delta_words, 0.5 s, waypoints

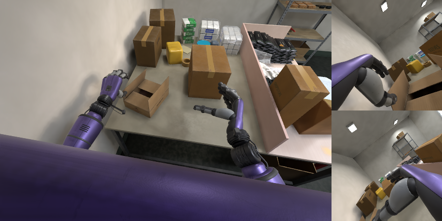R 241 572 550, -63 15 76, 74 -18 65, 168, tips 26 -18 216, 37 182 218, 7 183 219, -22 184 213, -49 181 180. L -314 754 852, 15 65 75, -12 76 -64, 92, tips 27 -22 218, 37 -141 219, 7 -141 219, -22 -142 213, -48 -145 191. Camera 992, 0 78 62, 100 0 0

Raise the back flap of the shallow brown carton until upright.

R down 1 L left 25 up 8 away 14 tipaway 0 open 1t500499500i500500500m500500500r500500500l500499500
